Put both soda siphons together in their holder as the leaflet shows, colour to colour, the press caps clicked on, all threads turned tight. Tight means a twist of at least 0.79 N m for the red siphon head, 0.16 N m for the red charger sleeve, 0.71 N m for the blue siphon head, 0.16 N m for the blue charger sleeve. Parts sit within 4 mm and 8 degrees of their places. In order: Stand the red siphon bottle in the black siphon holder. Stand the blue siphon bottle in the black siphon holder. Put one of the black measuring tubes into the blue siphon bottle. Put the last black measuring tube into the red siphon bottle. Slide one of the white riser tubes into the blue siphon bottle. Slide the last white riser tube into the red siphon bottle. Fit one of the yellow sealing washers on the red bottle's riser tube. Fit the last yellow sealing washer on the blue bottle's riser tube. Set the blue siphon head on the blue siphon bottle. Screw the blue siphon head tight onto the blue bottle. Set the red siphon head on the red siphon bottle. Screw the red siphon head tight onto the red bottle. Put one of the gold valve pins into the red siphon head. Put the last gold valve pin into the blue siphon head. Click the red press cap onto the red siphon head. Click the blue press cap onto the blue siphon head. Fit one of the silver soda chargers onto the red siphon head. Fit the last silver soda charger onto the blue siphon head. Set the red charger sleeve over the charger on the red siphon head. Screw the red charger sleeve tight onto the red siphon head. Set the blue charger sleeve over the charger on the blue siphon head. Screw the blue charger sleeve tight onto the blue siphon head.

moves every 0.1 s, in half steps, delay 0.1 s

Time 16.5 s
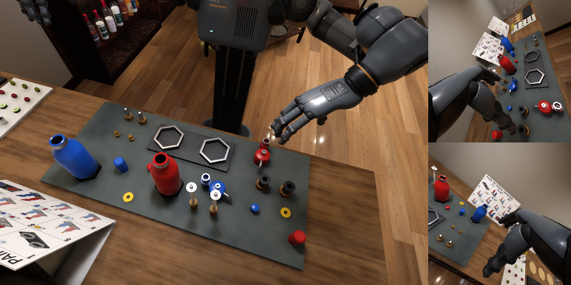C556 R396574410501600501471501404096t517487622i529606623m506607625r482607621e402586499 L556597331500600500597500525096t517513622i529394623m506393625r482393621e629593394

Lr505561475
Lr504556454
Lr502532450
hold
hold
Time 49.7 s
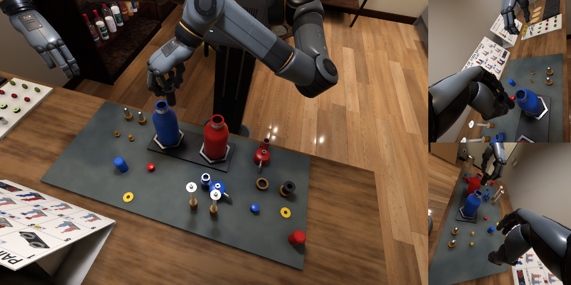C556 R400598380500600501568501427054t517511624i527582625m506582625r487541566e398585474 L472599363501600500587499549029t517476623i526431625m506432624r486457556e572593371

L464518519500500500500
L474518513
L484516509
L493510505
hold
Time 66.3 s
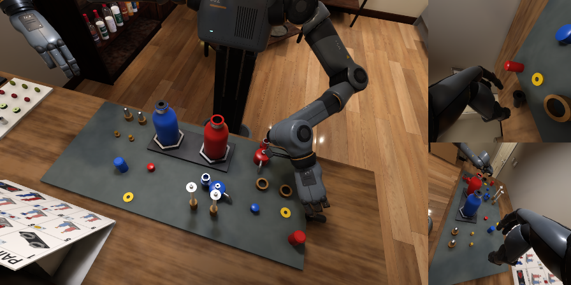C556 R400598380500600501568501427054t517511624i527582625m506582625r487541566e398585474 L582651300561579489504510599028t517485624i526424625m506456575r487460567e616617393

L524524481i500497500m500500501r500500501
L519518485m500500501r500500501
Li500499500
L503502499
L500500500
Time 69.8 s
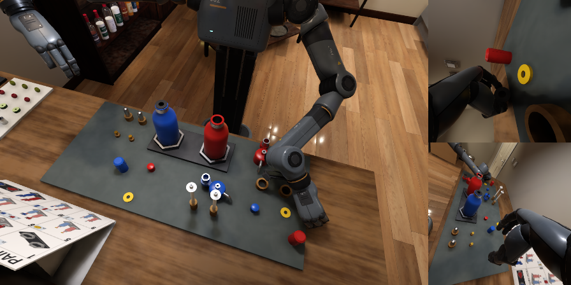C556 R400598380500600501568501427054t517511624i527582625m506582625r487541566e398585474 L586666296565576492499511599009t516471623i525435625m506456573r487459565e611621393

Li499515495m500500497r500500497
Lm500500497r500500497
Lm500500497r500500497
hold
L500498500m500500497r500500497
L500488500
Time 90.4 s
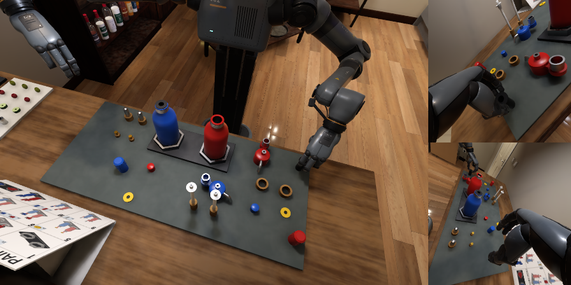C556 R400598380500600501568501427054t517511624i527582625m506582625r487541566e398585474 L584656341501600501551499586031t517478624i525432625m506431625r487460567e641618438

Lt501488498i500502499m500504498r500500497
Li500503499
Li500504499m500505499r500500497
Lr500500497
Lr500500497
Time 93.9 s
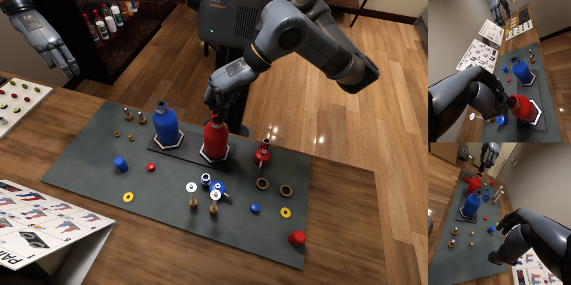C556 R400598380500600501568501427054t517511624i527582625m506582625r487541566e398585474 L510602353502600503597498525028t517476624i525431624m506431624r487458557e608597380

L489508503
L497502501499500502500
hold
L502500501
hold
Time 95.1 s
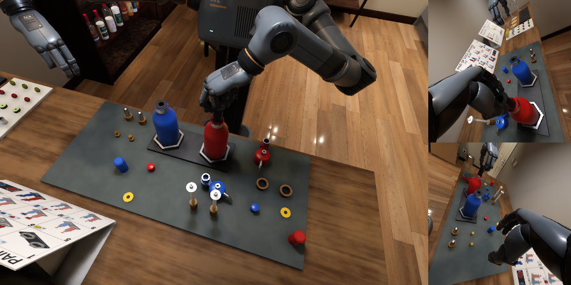C556 R400598380500600501568501427054t517511624i527582625m506582625r487541566e398585474 L508605353501600501597499525028t517476624i525431624m506431624r487458557e607598380

L500510500
hold
hold
hold
L500520500
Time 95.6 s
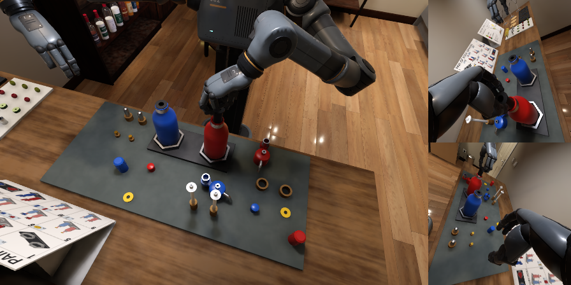C556 R400598380500600501568501427054t517511624i527582625m506582625r487541566e398585474 L508607354501600501597499525028t517476624i525431624m506431624r487458557e608599380

L500540500
L500544500
L500536500
L500524500
L500514500
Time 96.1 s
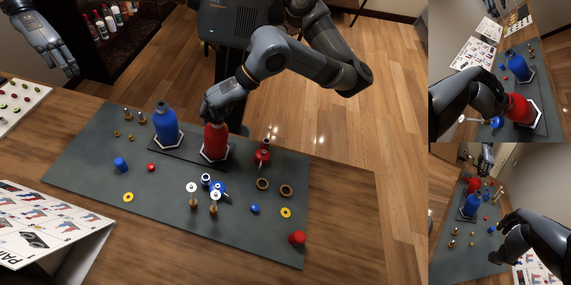C556 R400598380500600501568501427054t517511624i527582625m506582625r487541566e398585474 L508617353501600501597499525028t517476624i525431624m506431624r487458557e610604383

L500508500
hold
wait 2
Lt500495499i500502500m500503499
Lt500501500i500501500m500501500
Li500499500m500499500
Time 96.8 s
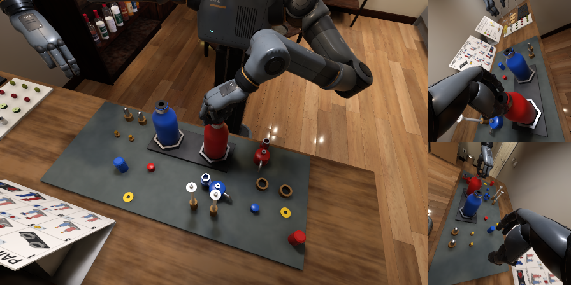C556 R400598380500600501568501427054t517511624i527582625m506582625r487541566e398585474 L508618353501600501597499525029t517476624i526431624m506431624r487458557e610604383

Lt500501500i500498500m500498500
Lt500501500i500497500m500497500
Lt500503500i500497500m500497500
Lt500509500i501492500m500492500r500501503
Li501492500r500501505
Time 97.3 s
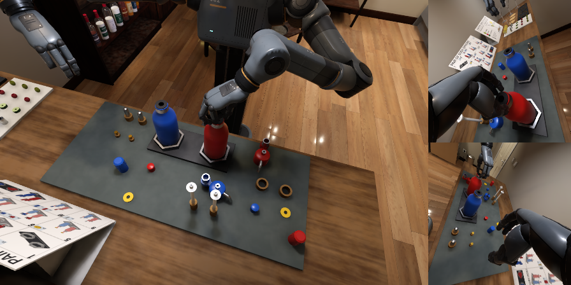C556 R400598380500600501568501427054t517511624i527582625m506582625r487541566e398585474 L508618353501600501597499525034t517478624i526428624m506427625r487458557e610604383

Lr500501505
Lm500498500r500501506
Lr500501505
hold
L501494503
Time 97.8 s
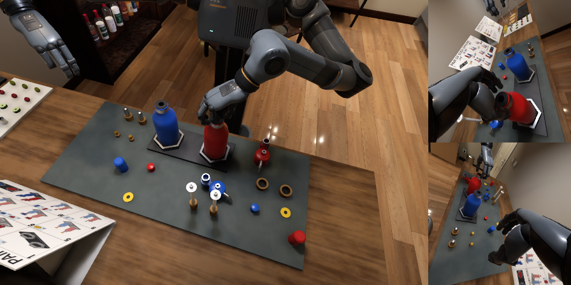C556 R400598380500600501568501427054t517511624i527582625m506582625r487541566e398585474 L508618353501600501597499525050t517487624i527420624m506420625r487460565e610604383

L501484503
L500474500
L501466498
L500466500
L500470500
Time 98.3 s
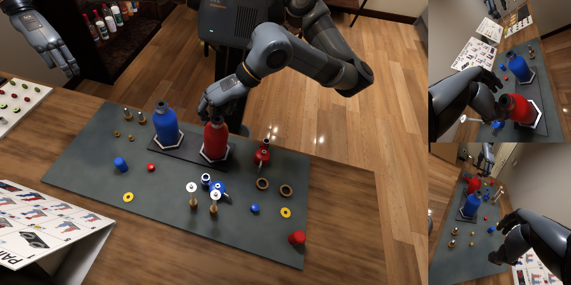C556 R400598380500600501568501427054t517511624i527582625m506582625r487541566e398585474 L508613354501600501597499525050t517487624i527420624m506420625r487460566e609602382

L500478500
hold
hold
hold
L485504460500488500500t500494500i499505500m500506500
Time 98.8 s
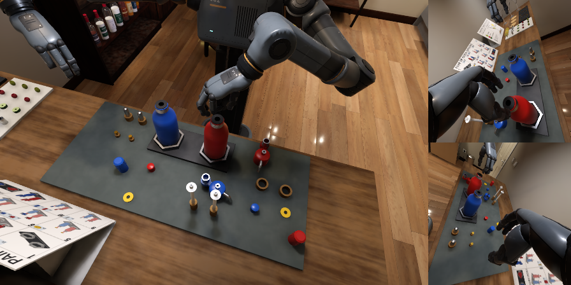C556 R400598380500600501568501427054t517511624i527582625m506582625r487541566e398585474 L508608354501600501597499525050t517487624i527420624m506420625r487460566e608600381

L472510418500474500500t500488500i499511500m500511500
L467514402500468500500t500488500i499512500m500512500
L467514402498468499500t500498500i500501500m500501500
L467512407498468499500t500495499i500502500m500503499r500500499
L470510413497470501500t500498500i500503500m500502500r500500501
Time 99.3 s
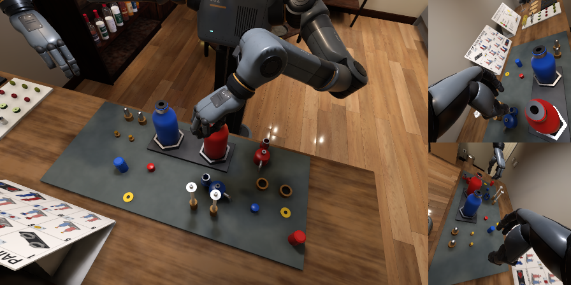C556 R400598380500600501568501427054t517511624i527582625m506582625r487541566e398585474 L502611334502600501589498545029t517476624i526431625m506431625r487460566e598598376

L473510419497472501500t500498500i500502500m500503500r500499500
L477510426497476501500t500495499i500504499m500504499r500500499
L478512436499478502500t500501500i500501500m500501500r500500501
L481514444500480500500t500497500i500502500m500502500r500500499
L485514453498486499500t500501501i500500501m500499501r500500501
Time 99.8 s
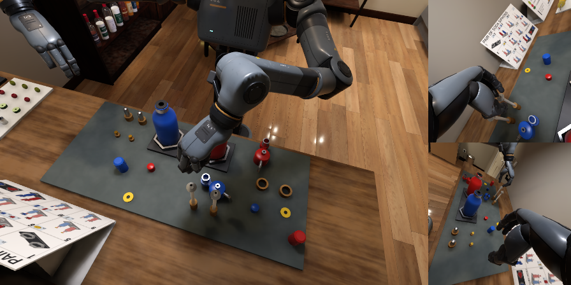C556 R400598380500600501568501427054t517511624i527582625m506582625r487541566e398585474 L494614312501600502575498566023t517473623i525433624m506434624r487460566e582595372

L487514461497492501500t500498500i500501500m500501500
L492516473t500501500i500499500m500499500
L495514484
L499510493t500501500i500499500
hold
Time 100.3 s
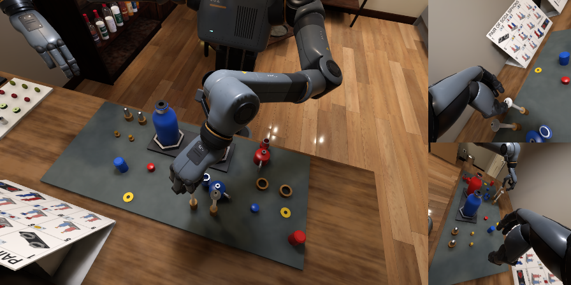C556 R400598380500600501568501427054t517511624i527582625m506582625r487541566e398585474 L492618304501600501571498570023t517473623i525433625m506434625r487460567e578595372

hold
hold
hold
L500518500
L500534500498500499500
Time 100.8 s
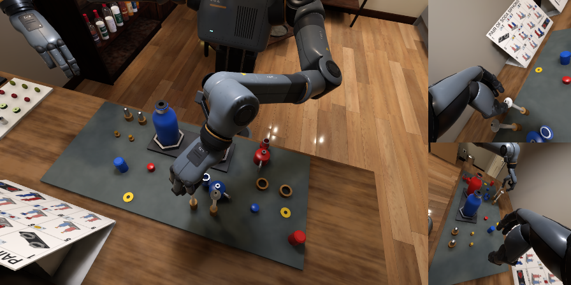C556 R400598380500600501568501427054t517511624i527582625m506582625r487541566e398585474 L492619304501600501571499570024t517473623i525433625m506433625r487460567e578595372

L500534500
L500524500
L500514500
hold
hold
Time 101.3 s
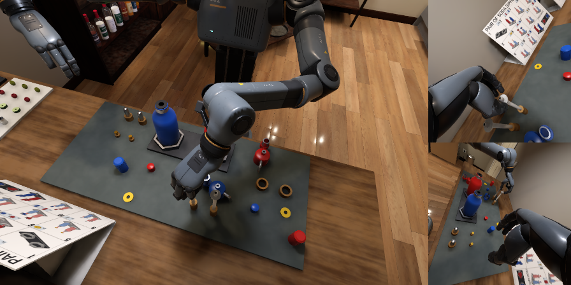C556 R400598380500600501568501427054t517511624i527582625m506582625r487541566e398585474 L492626304501600500571499570024t517473623i525433625m506433625r487460567e578599373

Lt500497500i500503500m500503500
Lt500495500i500505500m500505500
Lm500505500
Lt500496500i500505500m500505500
Lt500496500i500505500m500505500
Lt500496500i500505500m500505500
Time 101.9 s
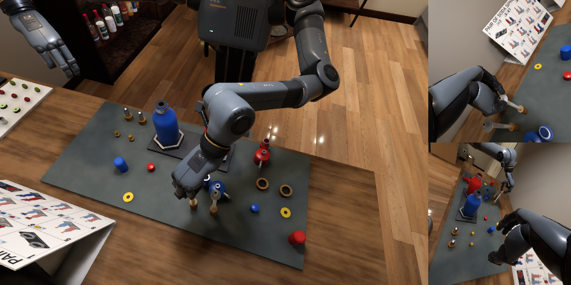C556 R400598380500600501568501427054t517511624i527582625m506582625r487541566e398585474 L492626304501600500571499570011t517467624i525440625m506440625r487460567e578599373

Lt500496500i500505500m500505500
Lt500496500i500505500m500505500
Lt500496500i499505500m500505500
Lt500498499i500501499m500501499
Lt500494498i500502499m500502498r500500498
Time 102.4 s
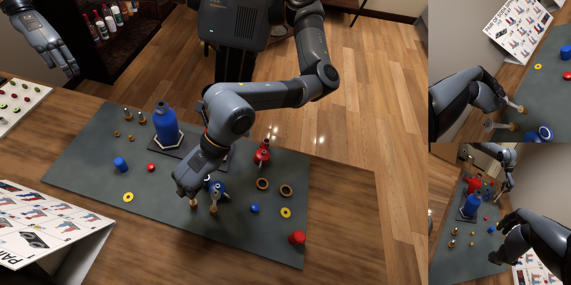C556 R400598380500600501568501427054t517511624i527582625m506582625r487541566e398585474 L492625304501600500571499570003t517464624i524445625m506445625r487460567e578599373

Lt501492497m500503498r500500497
Li500503499
Li500504498m500504498r500500497
Lt500495499i500504499r500500497
Lt500496499i500503499m500503499r500500497
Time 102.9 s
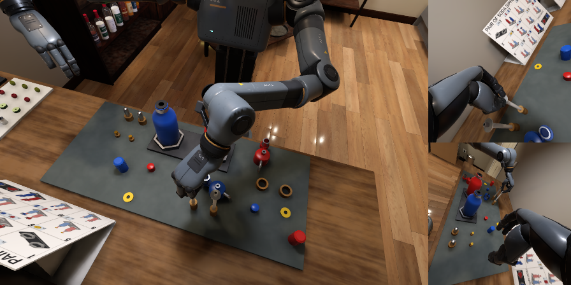C556 R400598380500600501568501427054t517511624i527582625m506582625r487541566e398585474 L492626304501600500571499570001t517463623i524445624m506445624r487460563e578599373

Lr500500497
L500498500i500502499r500499498
L500486500
L499474502
L499460502
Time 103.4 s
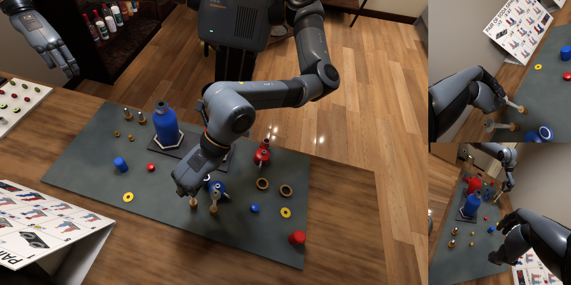C556 R400598380500600501568501427054t517511624i527582625m506582625r487541566e398585474 L491623304501600500571499570001t517463623i524445624m506445625r487459560e578598372

L502452501
L502454501
L500458500
L500464500
L500472500
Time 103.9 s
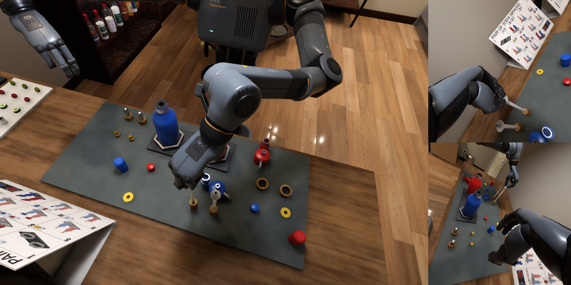C556 R400598380500600501568501427054t517511624i527582625m506582625r487541566e398585474 L491611304501600500571499570001t517463623i524445624m506445625r487459560e576592371

L502486501
hold
hold
hold
hold
L494484515500502500500
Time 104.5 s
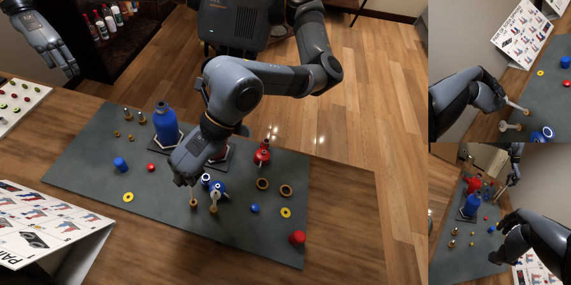C556 R400598380500600501568501427054t517511624i527582625m506582625r487541566e398585474 L492609304501600500571499570001t517463623i524445624m506445625r487459560e576591371

L487468532500504500500e504484497
L482452545500506500500
L478444552498508499500
L474434563498510499500
L472428569500510500500
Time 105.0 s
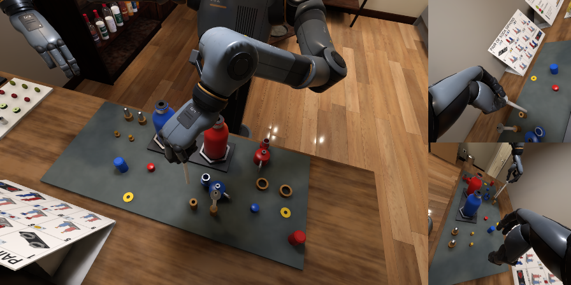C556 R400598380500600501568501427054t517511624i527582625m506582625r487541566e398585474 L486596316502600499575500566001t517463623i524445624m506445625r487459560e576586370

L470424572500510500500
L469424574500510500500t501494498m500503498r500499499
L470424572500512500500t501495499
L470424572500512500500
L470428575500510500500
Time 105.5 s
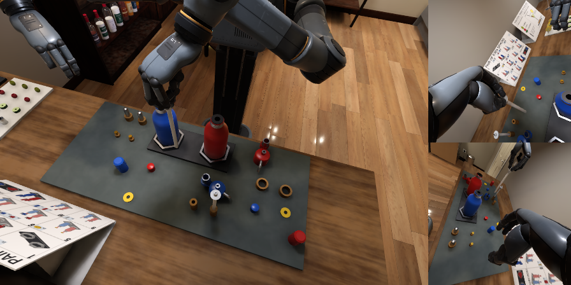C556 R400598380500600501568501427054t517511624i527582625m506582625r487541566e398585474 L479578334501600498581500558001t517463623i524445624m506446624r487458559e571580370

L469438577500510500500
L469456577500510500500
L469478574500508500500
L472498569500508500500e485492503
L475512559500506500500
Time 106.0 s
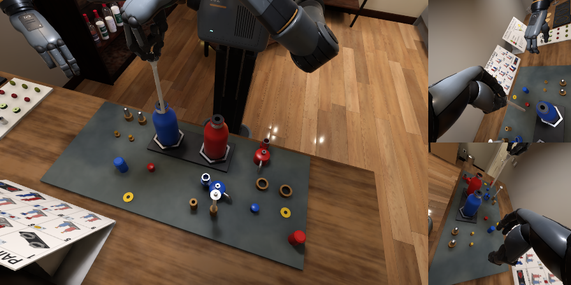C556 R400598380500600501568501427054t517511624i527582625m506582625r487541566e398585474 L469566356501600497586501551001t517463624i524445624m506446624r487458559e563572371

L480518549t500495498m500502499
L486520538
L489518528
L491516520
L495508513
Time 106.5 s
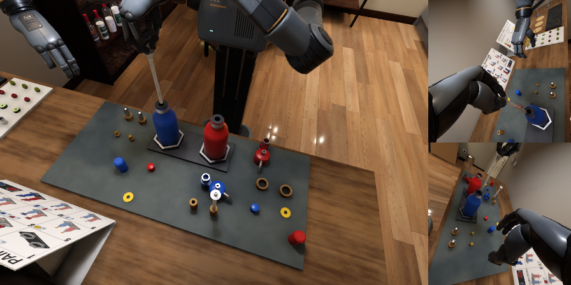C556 R400598380500600501568501427054t517511624i527582625m506582625r487541566e398585474 L465571365501600497587501550001t517463623i524445624m506445624r487458559e561573371

hold
hold
hold
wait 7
L501508498501500503500
L503514499503500504500
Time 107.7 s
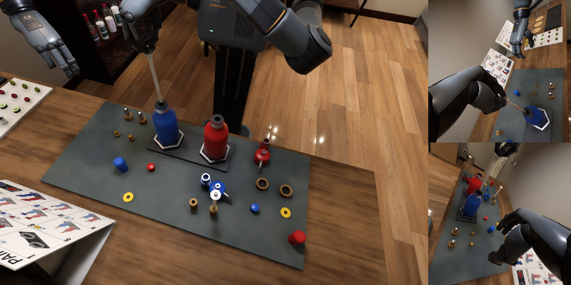C556 R400598380500600501568501427054t517511624i527582625m506582625r487541566e398585474 L465572366500600498587501550001t517463623i524445624m506445624r487458559e561575371

hold
L500502500
L500506500
L499512502
L500512500
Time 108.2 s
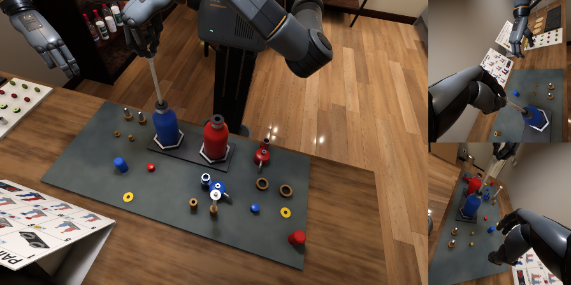C556 R400598380500600501568501427054t517511624i527582625m506582625r487541566e398585474 L465574366499600499587501550001t517463623i524445624m506445624r487458559e562577371

L500510500
hold
hold
hold
L500526500
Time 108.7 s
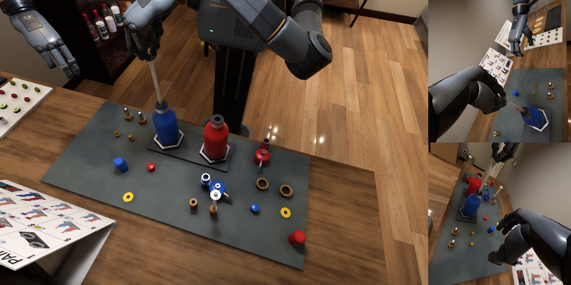C556 R400598380500600501568501427054t517511624i527582625m506582625r487541566e398585474 L465576366499600499587501550001t517463623i524445624m506445624r487458559e562577371

L500554500
L503576499
L501586498
L501592498
L500590500
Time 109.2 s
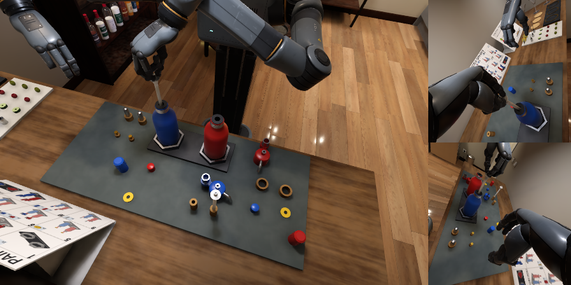C556 R400598380500600501568501427054t517511624i527582625m506582625r487541566e398585474 L465594366499600499587501550001t517463623i524445624m506445624r487458559e566587371

L502580501
L502566501
L500550500
L500538500
L500526500
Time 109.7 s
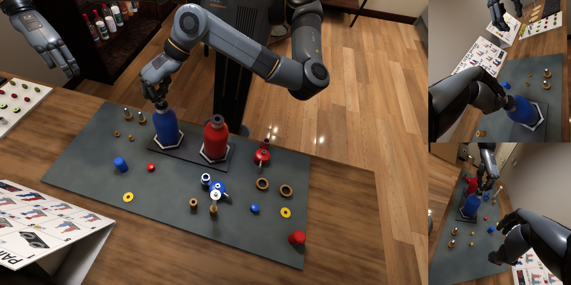C556 R400598380500600501568501427054t517511624i527582625m506582625r487541566e398585474 L465612366499600499587501550001t517463623i524445624m506445624r487458559e570598372

L500516500
L502508501
hold
hold
hold
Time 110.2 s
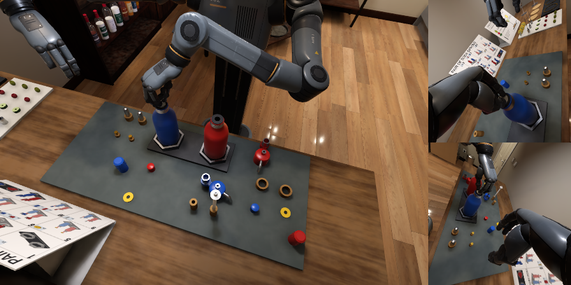C556 R400598380500600501568501427054t517511624i527582625m506582625r487541566e398585474 L465615366499600499587501550001t517463623i524445624m506445624r487458559e571600373

Lt500498500i500501500m500501500
Lt500501500i500501500m500501500
Li500499500m500499500
Lt500501500i500498500m500498500
Lt500502500i500497500m500497500
Lt500503500i500497500m500497500
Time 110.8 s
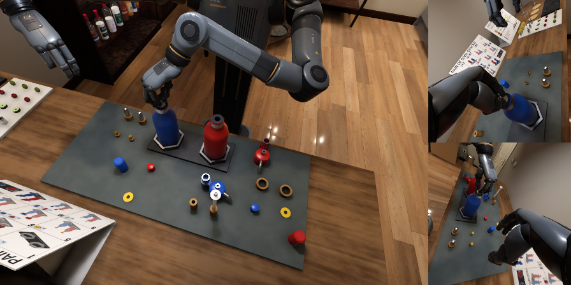C556 R400598380500600501568501427054t517511624i527582625m506582625r487541566e398585474 L465615366499600499587501550004t517464623i524444625m506443625r487458559e571600373

Lt500508500i501490500m500490500r500501503
Li501491500r500501505
Lr500501505
Lm500498500r500501505
hold
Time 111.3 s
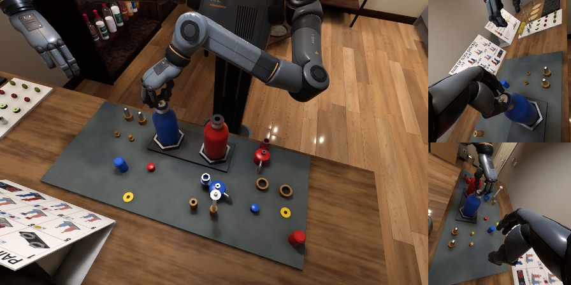C556 R400598380500600501568501427054t517511624i527582625m506582625r487541566e398585474 L465615366499600499587501550022t517472623i525434625m506433625r487459564e571600373

hold
L500494500r500500501
L500486500
L500476500
L499468502
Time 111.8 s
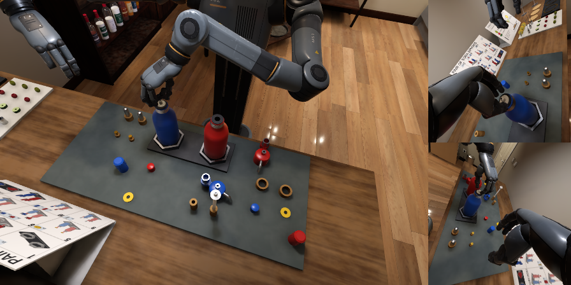C556 R400598380500600501568501427054t517511624i527582625m506582625r487541566e398585474 L465612366499600498587501550023t517473623i525433625m506433625r487460566e571598373

L499466502
L500472500
L500480500
hold
hold
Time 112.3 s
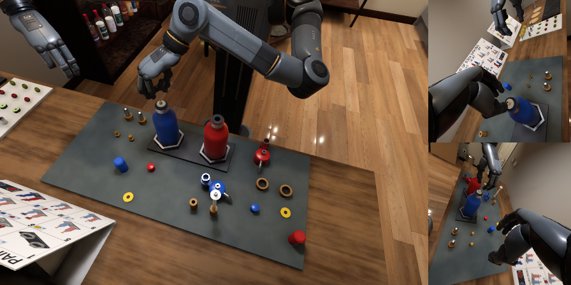C556 R400598380500600501568501427054t517511624i527582625m506582625r487541566e398585474 L465606366499600498587501550023t517473623i525433625m506433625r487460566e569595372

hold
L526504462500496500500e529498497
L549510422500492500500e549500497
L559512405500488500500
L558510406500488500500
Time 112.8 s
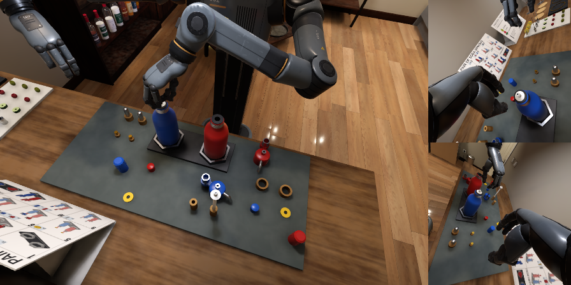C556 R400598380500600501568501427054t517511624i527582625m506582625r487541566e398585474 L472608356500600499585501553023t517473623i525433625m506433625r487460566e574595372

L557512408501490498500
L556510410501490498500
L555512412500488500500
L556510410500488500500
L555510412500488500500
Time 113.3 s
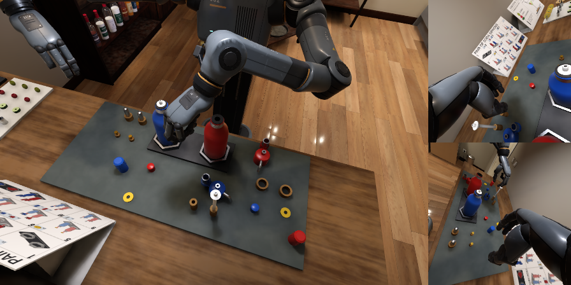C556 R400598380500600501568501427054t517511624i527582625m506582625r487541566e398585474 L487611331500600499579500562023t517473623i525433625m506433625r487460567e585596372

L553512415501490498500
L548510421500490500500
L543508430500492500500
L540510440500492500500
L534510446500494500500
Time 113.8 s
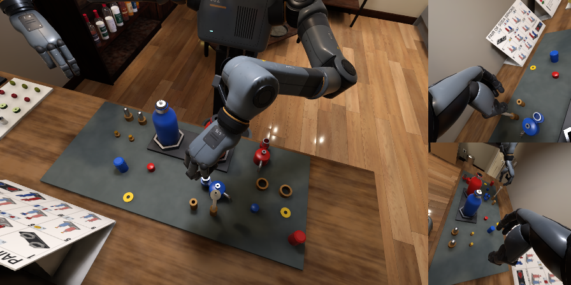C556 R400598380500600501568501427054t517511624i527582625m506582625r487541566e398585474 L500614310501600501573499568023t517473623i525433625m506433625r487460567e588595373

L529512455
L522514464498498499500
L515516476
L510516485
L504510493
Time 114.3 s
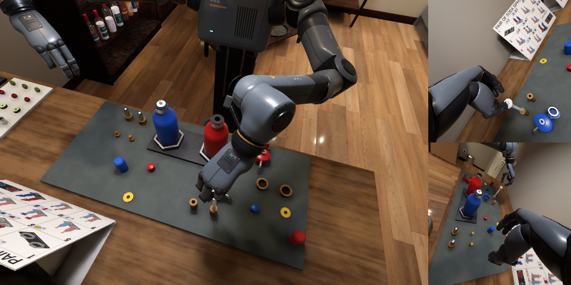C556 R400598380500600501568501427054t517511624i527582625m506582625r487541566e398585474 L507617300501600501571499570023t517473623i525433625m506433625r487460567e588595373

L501504498
hold
hold
hold
L500516500
L500534500
